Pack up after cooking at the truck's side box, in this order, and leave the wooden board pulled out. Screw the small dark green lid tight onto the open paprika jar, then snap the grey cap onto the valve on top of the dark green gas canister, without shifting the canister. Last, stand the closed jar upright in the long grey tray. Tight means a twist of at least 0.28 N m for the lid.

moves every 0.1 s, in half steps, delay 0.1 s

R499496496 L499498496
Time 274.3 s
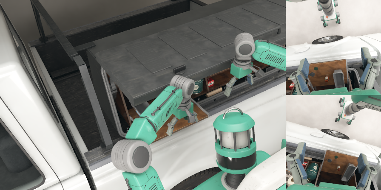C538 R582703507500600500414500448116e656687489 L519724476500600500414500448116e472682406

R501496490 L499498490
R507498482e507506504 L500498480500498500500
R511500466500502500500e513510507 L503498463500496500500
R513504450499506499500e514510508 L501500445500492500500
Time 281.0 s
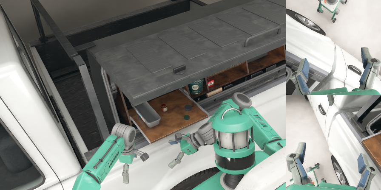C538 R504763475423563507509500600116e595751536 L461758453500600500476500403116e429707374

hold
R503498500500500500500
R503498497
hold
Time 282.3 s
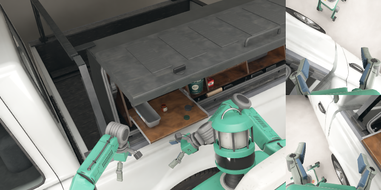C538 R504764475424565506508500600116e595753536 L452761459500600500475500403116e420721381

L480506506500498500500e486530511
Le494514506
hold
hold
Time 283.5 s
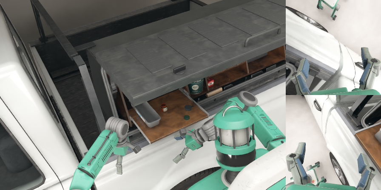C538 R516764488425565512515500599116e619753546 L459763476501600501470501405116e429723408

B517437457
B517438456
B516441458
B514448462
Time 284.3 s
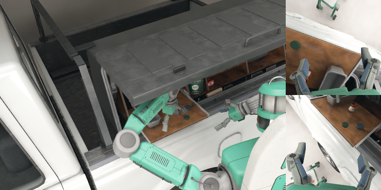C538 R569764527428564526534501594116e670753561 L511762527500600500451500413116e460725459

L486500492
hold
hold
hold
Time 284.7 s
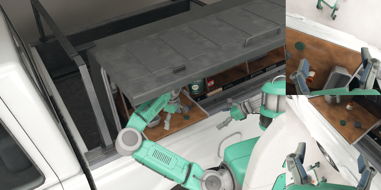C538 R568764527429565527535500594116e672752561 L510763528501600500450500413116e461725461

hold
L514494500500500503500
hold
hold
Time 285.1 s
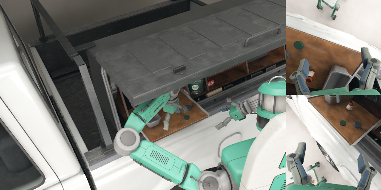C538 R570764528428564527535500594116e674753561 L511763529500600500450500413116e462724462

hold
R500498497 L497498508500496500460 B500500500
L494498525500490500460
L492496551500482500460
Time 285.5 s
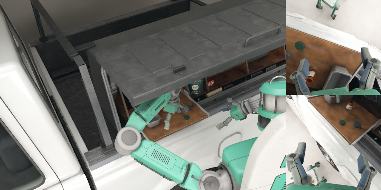C538 R570764527428564527535500594116e674753561 L511763529500600500451500413116e462724462

L487496572500476500500
L483498593501468501460e533496561
L480498605501462501461e540500571
L478498608501462501500e547500575
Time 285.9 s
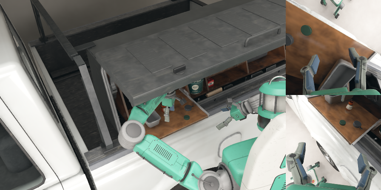C538 R570764527429564527535500594116e674753561 L508763546500600499470499405067e469722475

L478496602501464501500e551500573
L482496586503468500500e547502564
L487498566503476500500e540504551
L493496538501484501500e528504534
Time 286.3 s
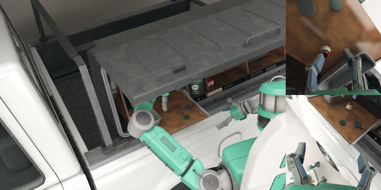C538 R570764528428564527535500594116e674753561 L503763565501600499491499400050e477722485

L497496517501492501500e516506521
hold
hold
hold
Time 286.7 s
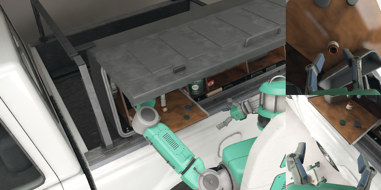C538 R570764528428564527535500594116e673753561 L502763571500600499499499400050e480723489

L504496499
L506498500
R506496500 L506506500501500501500
L506518497
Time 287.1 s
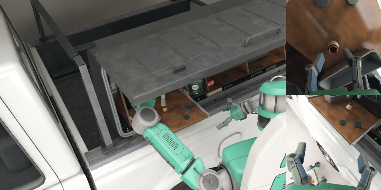C538 R570764527428564527535500594116e673753561 L502763571500600500499500400050e480723489

L504528496
L503530497
L501522499
L501510499500500500460
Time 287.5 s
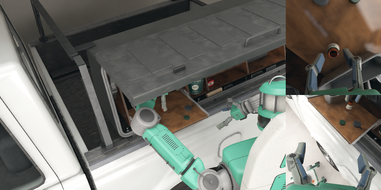C538 R570764528428564527535500594116e674753561 L502769570500600500499500400050e479724489

L503502497500500500460
L503500497501500501460
hold
hold
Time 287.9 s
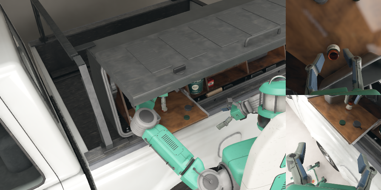C538 R570764528428564527535500594116e674753561 L502771571499600500499500400045e478725489

L504496499500500500465
hold
hold
hold
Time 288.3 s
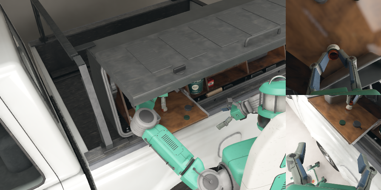C538 R570764528428564527535500594116e674753561 L502771571499600500499500400026e479725489

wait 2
R504498499501500501460 L508488494
R504498499501500501460 L518478490
R504496499500500500460 L545470480e508490503
R504496496 L569470470e510488501
R504496496500500500460 L590478460e513484501
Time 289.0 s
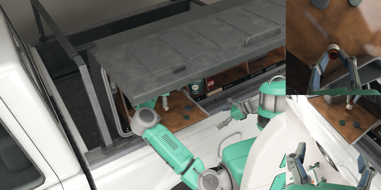C538 R570764528428564527535500594104e674753561 L508767568499600501499501400026e479722488

R503498497500500500467 L603488456e517482503
L610494455e521482507
L609498456e525482511
R504496499 L600504459e525486514
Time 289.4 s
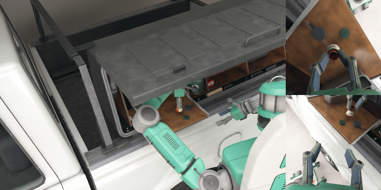C538 R570764528428564527535500594059e674753561 L528765560499600501499501400026e483718488

L588510463e524490516
L565516472e517498514
L542520480
L521518490
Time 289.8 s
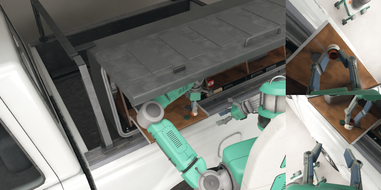C538 R571764528428564527535500594059e674753561 L544768553499600501499501400026e487716490

L507512496499500499525
L503504497
hold
hold
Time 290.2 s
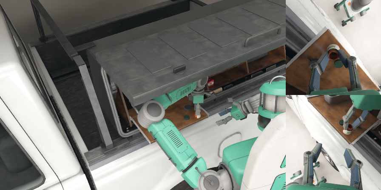C538 R571764528428564527535500594059e674753561 L546771552500600500499500400026e487716491

hold
L501498499
R501498499501500501500 L501496499
R497502503503502506500 L501490499
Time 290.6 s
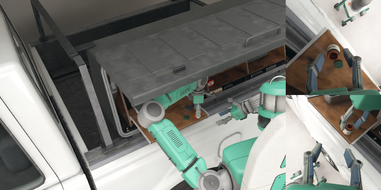C538 R571764528428564527535500594059e674753561 L546771552500600500499500400051e487716491

R493506510504504510500 L497482497
R484510518507506518500 L480476494
R479514527511510528500 L462474493
R475520531514512534500 L445484490e466512477
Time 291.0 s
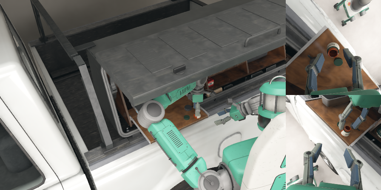C538 R569765530425558531538500593059e674756561 L544769552500600500499500400051e486715490

R472522534516512535500 L441496489e463518477
R472522534517512534500 L455504492
R472520534518512532500 L476502496
R475516531518512532500 L496498496501500501500
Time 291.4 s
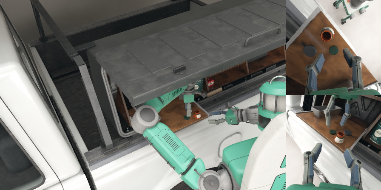C538 R562771539416532544547500588059e675773561 L532768551500600500499500400051e479718484

R479516530517512531500 L503496497
R486512523513510524500
R492506514510506516500
R497500506506504508500
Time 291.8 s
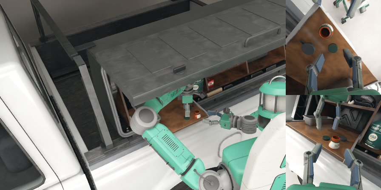C538 R557774544416513552553500585059e673783559 L532768550500600501499501400051e479717484

R501498501
hold
hold
R494500506 L504510499
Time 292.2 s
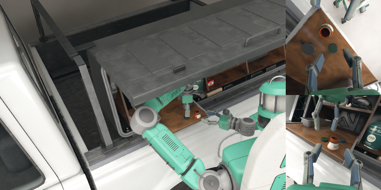C538 R557775545416509554554500584059e673785559 L532768550500600501499501400051e479717484

R483504511 L504522499
R468508521 L503538500
R458508528 L501542501e493524513
R460506528 L501534499
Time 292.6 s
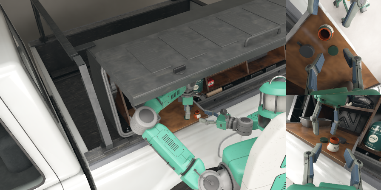C538 R551776549416509554554500584059e669786558 L532774551500600500499500400051e478720485

R470502518 L501518499
R484498510 L503506497500500500500
R496496501500498500460 L506500497500500500460
R500496500500500500460 L506498497500500500460
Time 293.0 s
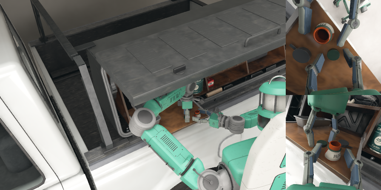C538 R545777553416509554554500584059e667785558 L532778551500600500499500400051e478721485

R501496501501500501460 L504498499500500500460
hold
L503498500500500500460
R503498497500500500460 L504498499500500500468
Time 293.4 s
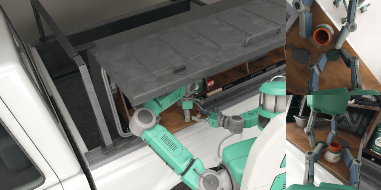C538 R545777553416508553554500584033e667785558 L532778551500600500499500400031e478722486

hold
hold
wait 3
L501488499500498500500
L503476497500494500500
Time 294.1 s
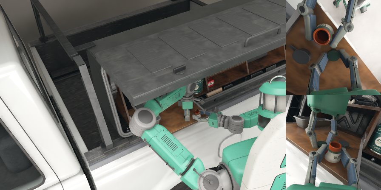C538 R545777553416508553554500584033e667786558 L532778551500600500499500400031e478721486

L504456499500490500500
L510444499500486500500
L523444500500480500500e523478506
L537454503500474500500e530480515
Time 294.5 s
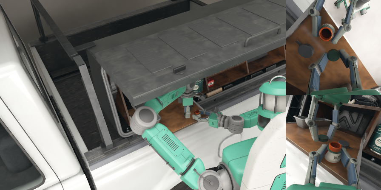C538 R545777553416508554554500584033e667786558 L533769551500600500507500400031e481717485

L550472504500470500500e537482523
L557486506501470501500e538482524
L550496504501476501500e534490523
L537498503500482500500
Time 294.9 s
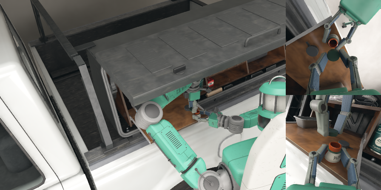C538 R545777553416508553554500584033e666786558 L543765552499600500527500404031e488712488

L518498501
hold
hold
hold
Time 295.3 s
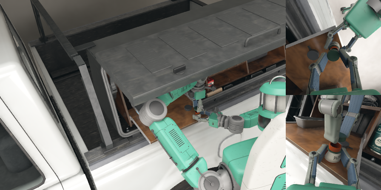C538 R545777553416508553554500584033e666786558 L546765553500600500533500406031e489712489

L503498497
hold
L503500497
L504506496
L506512494
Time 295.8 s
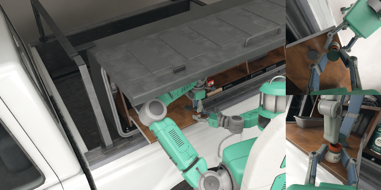C538 R545777553416508553554500584033e666786558 L546766552500600500533500406031e489712489

L504514496
L503512497
L504512499
L504510499
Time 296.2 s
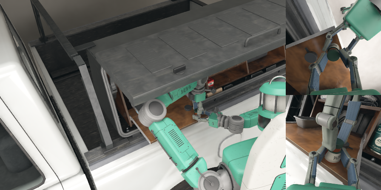C538 R545777553416508553554500584033e666786558 L546769552500600500533500406031e489713490

hold
hold
L503502497500512500500
L503502497500528500500e496516510
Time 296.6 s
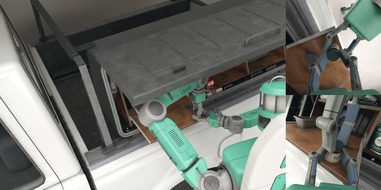C538 R545777553416508554554500584033e666786558 L546769552500600501530501405031e489713490

L503504497500554500500
L503506497500578500500e490528516
L503506497499596501500
L503506497499606501500e490534518
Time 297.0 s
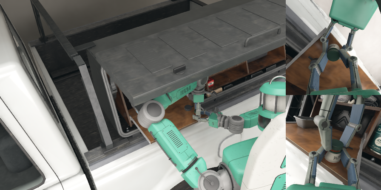C538 R545777553416508554554500584033e666786558 L546769552500600501481501402031e487717491

L503506497500610500500
L501506499500612500500e492536517
L501506499499612501500
L501506499499610501500e494534517
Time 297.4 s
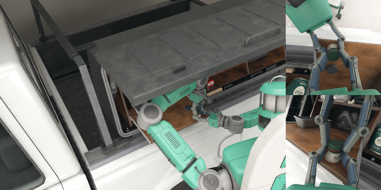C538 R545777553416508554554500584033e666786558 L546769552500600500417500444031e485722494

L501506499500610500500
L501506499500610500500e494532514
L501506499499612501500
L501506499499612501500e497530514
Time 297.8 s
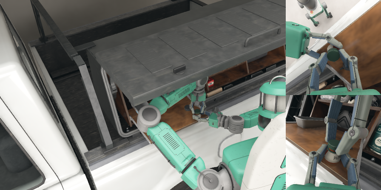C538 R545777553416508553554500584033e666786558 L546770552500600500402500518031e484727496

L501506499500610500500
L501506499500610500500e499530513
L501506499500612500500e501514507
L501506499499612501500
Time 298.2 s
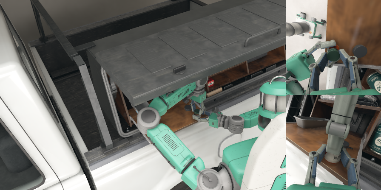C538 R545777553416508553554500584033e666786558 L546770552500600500443500582031e483731497

L501506499499610501500
L501506499500610500500e501504504
L501506499500610500500
L501506499501610501500
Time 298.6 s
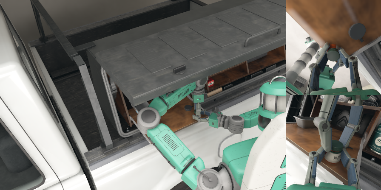C538 R545777553416508553554500584033e666786558 L546770552501600500508500600031e483731497

L503506500500612503500
L503506500499612501500e503502503
L503506500500610500500
L501506499500606500500
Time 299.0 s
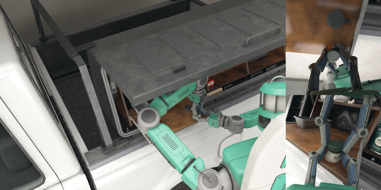C538 R545777553416508553554500584033e666786558 L546770552500600500582500558031e483731497

L501506499500594500500
L501506499500576500500e501500501
L501506499500552503500
R506498497 L501506499501530501500
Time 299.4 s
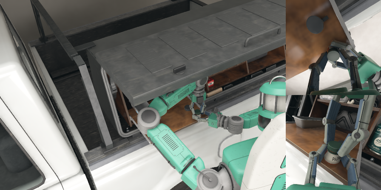C538 R544777553417508555555499584031e665786558 L546770552500600500600500509031e484731497

L501506501501514501500
hold
hold
L499506501501510501500
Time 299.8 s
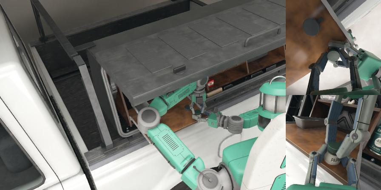C538 R544777553416508554554499584030e666785558 L546770552500600500600500503031e484731497

L499506501501516501500
L499506501501518501500
L499506501501518501500
hold
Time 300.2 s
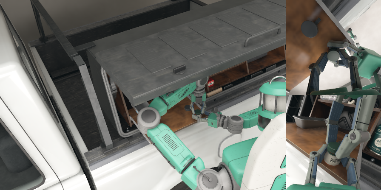C538 R544777553416508554554499584029e666785558 L547770552501600500600499494031e484731497

hold
hold
L499502501
R510498496497498500524 L499498501
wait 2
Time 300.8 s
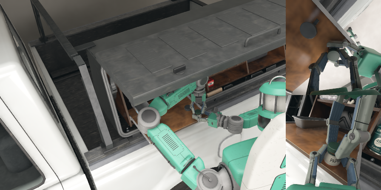C538 R544777553417508555555499583031e666785558 L547770552501600499600499491031e484731497

L497498500
R503498497
R501498499500498500500
R503496497500498500506 L501496499
